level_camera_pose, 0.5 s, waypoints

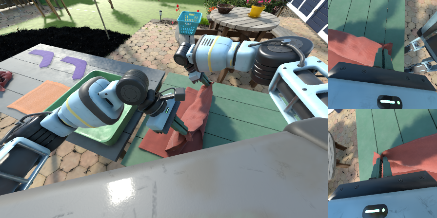R 234 402 453, 71 70 -10, -32 19 -93, 6. L 65 336 151, 66 71 -22, -40 9 -91, 4. Base. Head -12 55. Camera 1339, 0 82 57, 100 0 0
R558600363571570490468519407006 L516584288566571478460509409004 B500500500 E500500

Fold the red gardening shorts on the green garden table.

R566595361576564486468518407007 L528575284572565476461509408000 B500499500 E501500
